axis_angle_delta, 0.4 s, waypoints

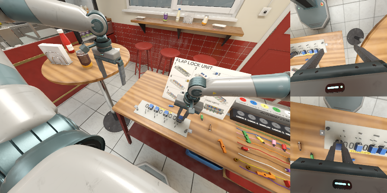R 497 -9 37, 0 0 -100, 0 100 0, 23. L 429 408 229, 0 0 -100, 0 100 0, 128. Base. Camera 124 40 575, 59 32 -75, 48 -88 0

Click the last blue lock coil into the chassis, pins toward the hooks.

right position: 0.1 -0.1 -0.7; gripper: 0.0
left position: 0.0 0.0 0.0; rotation: 0.71 -0.71 0.03 0.1
base: 0.0 0.0 0.0
